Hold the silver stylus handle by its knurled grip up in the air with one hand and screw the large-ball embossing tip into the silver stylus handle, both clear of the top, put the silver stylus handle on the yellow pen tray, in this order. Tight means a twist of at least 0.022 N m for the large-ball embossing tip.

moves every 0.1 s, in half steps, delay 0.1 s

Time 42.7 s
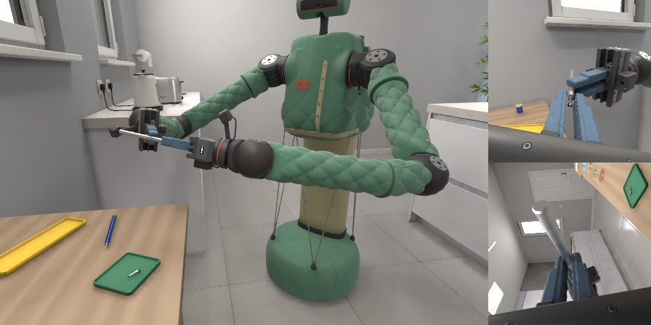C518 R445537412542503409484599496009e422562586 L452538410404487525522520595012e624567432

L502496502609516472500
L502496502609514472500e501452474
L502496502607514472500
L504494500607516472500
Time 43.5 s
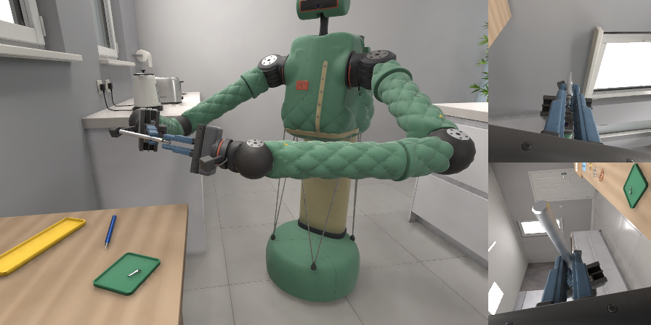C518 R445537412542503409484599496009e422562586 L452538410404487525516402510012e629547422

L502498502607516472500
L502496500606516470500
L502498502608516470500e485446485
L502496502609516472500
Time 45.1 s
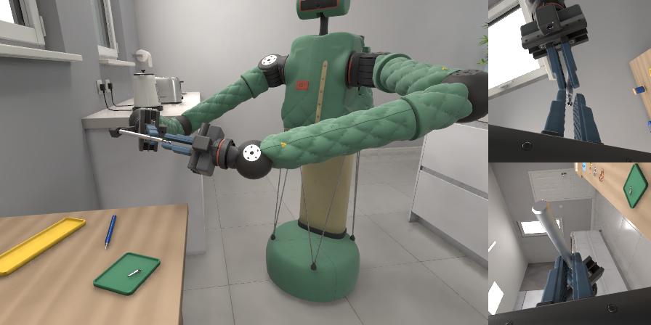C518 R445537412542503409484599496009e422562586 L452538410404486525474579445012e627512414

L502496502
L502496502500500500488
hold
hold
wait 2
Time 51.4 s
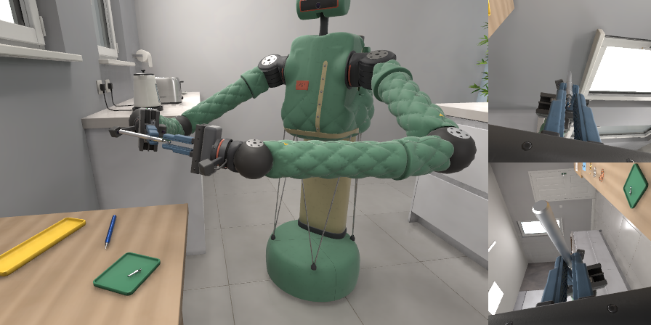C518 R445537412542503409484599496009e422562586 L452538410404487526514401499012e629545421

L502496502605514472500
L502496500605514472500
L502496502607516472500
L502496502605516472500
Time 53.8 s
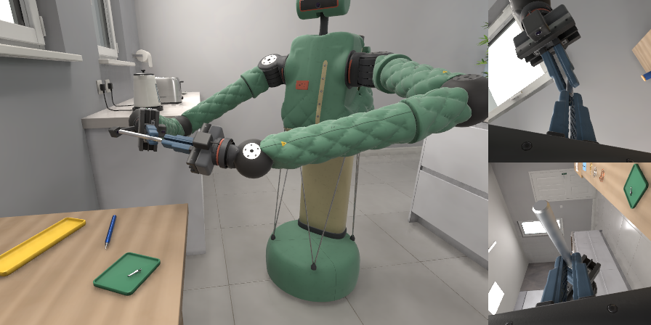C518 R445537412542503409485599496009e422562586 L452538410404487525472558424005e627516414

L502496502391484528500
L502498502393482528500
L500498502391482528500
L500498500391482528500
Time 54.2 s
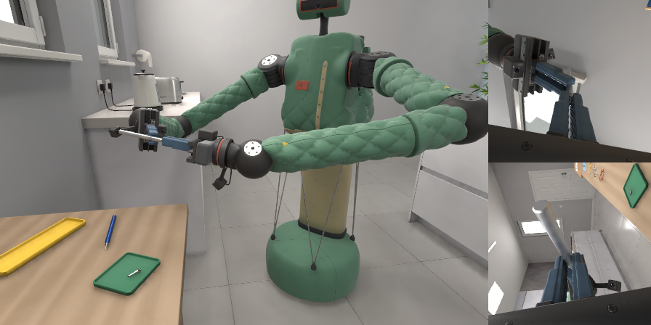C518 R445537412542503409484599496009e422562586 L452538410404486525477481404005e629527416

L500496500391484528500
L500496500393484528500e483548515
L500496500393482528500
L502496500394482530500
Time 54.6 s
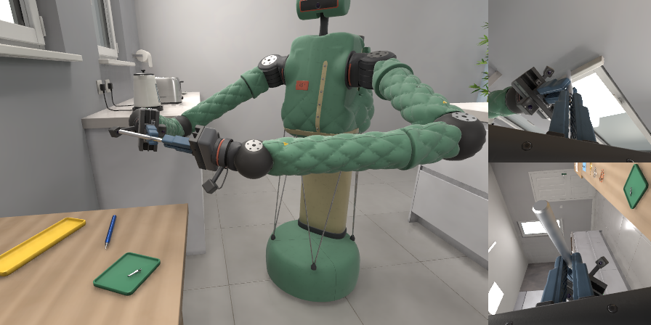C518 R445537412542503409484599496009e422562586 L452538410404487526497416446005e630537419

L502498500394484530500
L500496500393484528500
L500496500393482528500
L500494500394482530500e479556525
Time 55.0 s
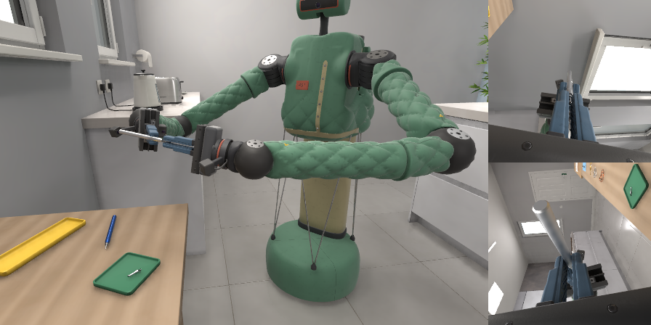C518 R445537412542503409484599496009e422562586 L452538410404486526519404520005e629548422

L502494500394484530500
L502494500393484528500
L502496500392482530500
L500494500392484530500
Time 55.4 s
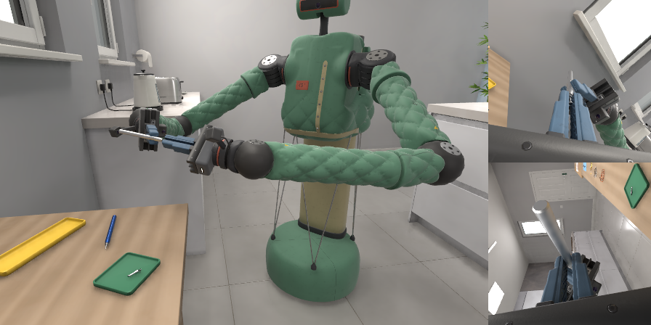C518 R445537412542502409485599495009e422562586 L452538410404486525529452583005e627557427

R502498502500500502500 L500496500392484530500
L500494502395484528500e468550532
L502496502394484530500
L502494502394484530500
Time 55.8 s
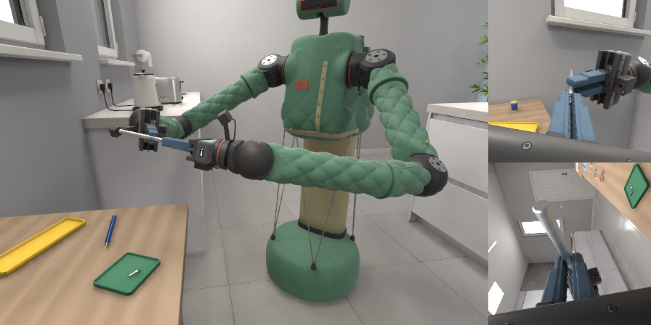C518 R445537412542502409484599495009e422562586 L452538410404486525520530593005e624569433

L502496502392484530500e464546538
L500496502393484528500
L502494502391484528500
L502496502401484528500
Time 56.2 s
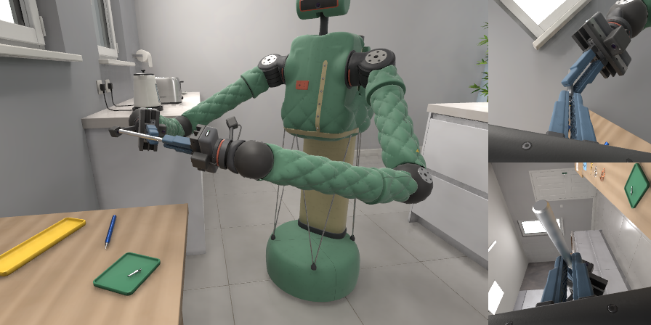C518 R445537412542502409484599495009e422562586 L452538410404486526499590545005e619577439

L502496502435490518500
L502496502474496507500
hold
hold
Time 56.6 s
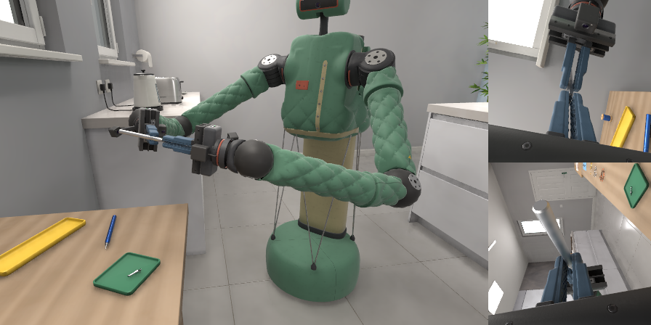C518 R445537412543502410484599495009e422562586 L452538410404486526485599498005e616582444

L502496502502500500510
L502496502502500500507
hold
hold
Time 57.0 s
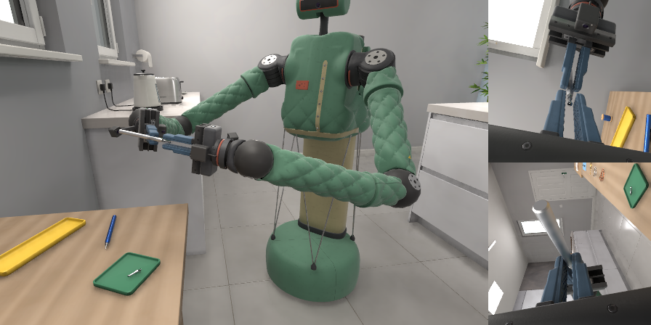C518 R445537412542503409484599495009e422562586 L452538410404486526485599498015e616582444

L502496500506500498500
L502496500541506490500
L502496500583512479500
L504498500605514472500e512464469
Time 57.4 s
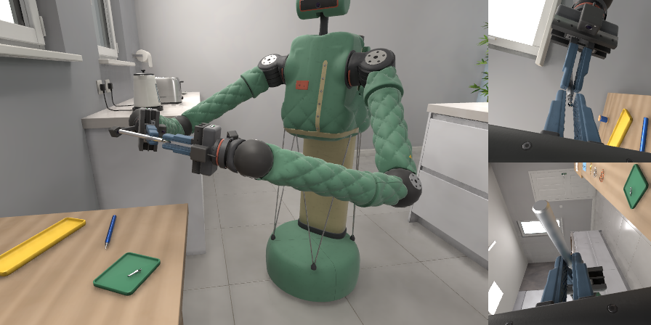C518 R445537412542503409484599495009e422562586 L452538410404486525488599510012e616581443

L504494500609516472500
L504496502609516472500
R502496502 L502496502605516472500e508456469
L502496500606516470500
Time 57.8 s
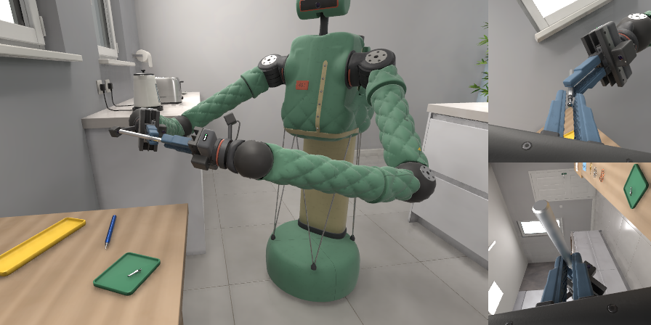C518 R445537412542503409484599495009e422562586 L452538411404486525511564576012e621574437

L502496500607516472500
L502498502607516472500
L502496504608516470500
L504496502606514470500
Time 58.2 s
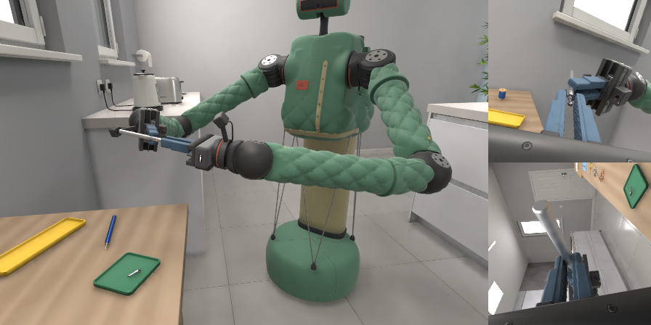C518 R445537412542503409484599495009e422562586 L452538410404486526527488595012e625563430

L502494502608516470500e499450476
L502496500605516472500
L502496500607516472500
L502498502607516472500
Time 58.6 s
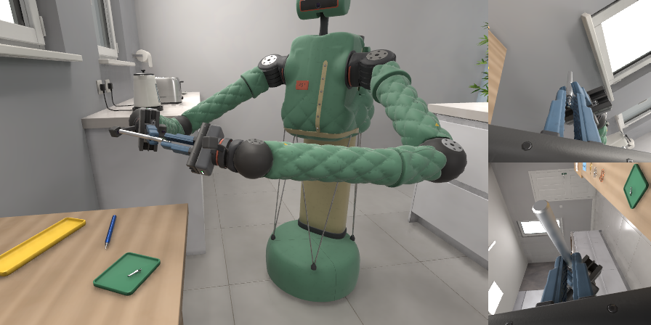C518 R445537412542503409484599495009e422562586 L452538410404486526526421555012e628553424

L502496502605514472500e491450480
L502496502606516470500
L502496502606516470500
L502496502608516470500
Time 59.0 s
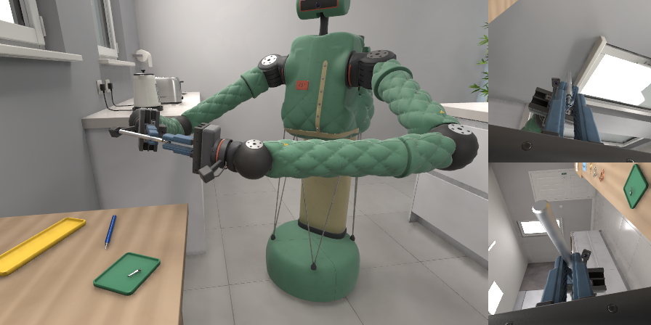C518 R445537412542503409484599495009e422562586 L452538410404486526509402480012e629542420

L502496502608516470500
L502496502605516472500
L500496502607516472500
L500498502607516472500
